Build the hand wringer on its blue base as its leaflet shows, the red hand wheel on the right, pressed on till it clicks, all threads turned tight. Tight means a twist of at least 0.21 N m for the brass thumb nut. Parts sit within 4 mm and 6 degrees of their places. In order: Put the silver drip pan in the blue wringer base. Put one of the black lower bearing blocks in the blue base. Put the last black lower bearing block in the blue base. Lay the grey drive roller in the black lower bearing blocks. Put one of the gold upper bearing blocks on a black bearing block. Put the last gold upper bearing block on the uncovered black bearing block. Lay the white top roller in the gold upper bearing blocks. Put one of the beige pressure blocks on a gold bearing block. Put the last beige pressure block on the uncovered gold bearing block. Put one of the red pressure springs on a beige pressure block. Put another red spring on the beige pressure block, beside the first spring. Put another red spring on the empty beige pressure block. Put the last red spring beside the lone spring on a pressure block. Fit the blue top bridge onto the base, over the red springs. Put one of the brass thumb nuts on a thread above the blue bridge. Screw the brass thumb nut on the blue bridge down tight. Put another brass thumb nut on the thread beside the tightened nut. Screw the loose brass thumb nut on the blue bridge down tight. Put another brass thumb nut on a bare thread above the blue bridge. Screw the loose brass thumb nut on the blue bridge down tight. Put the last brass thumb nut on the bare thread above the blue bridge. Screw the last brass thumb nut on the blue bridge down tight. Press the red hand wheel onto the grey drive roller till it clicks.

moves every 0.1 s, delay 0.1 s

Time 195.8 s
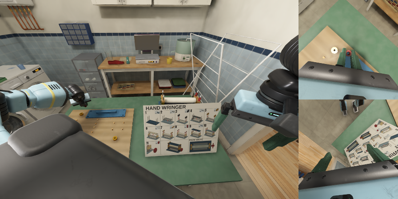C539 R564565286500600500411500546110e623544248 L381632393473587543585500553015e376553301 E527540

L555491506500514499500
L554491506500514499500
L554491506500514500500e511498514
L554491507500513500500
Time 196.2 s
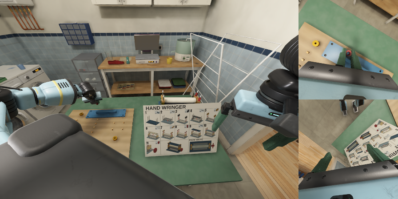C539 R564565286500600500411500546110e623544248 L405628395483587547594500534015e379553304 E527540

L554490507500513500500
L554491505500514500500
L554490506500514499500
L554490506500514499500
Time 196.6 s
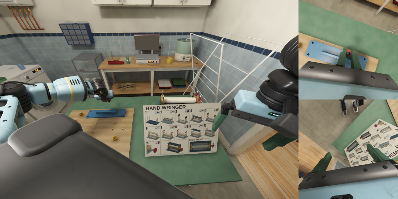C539 R564565286500600500411500546110e622544248 L428624397493587550599501514015e385553311 E527540

L554490506500514500500e521497519
L554489506500514500500
L554489506500514500500
L553489506500514500500
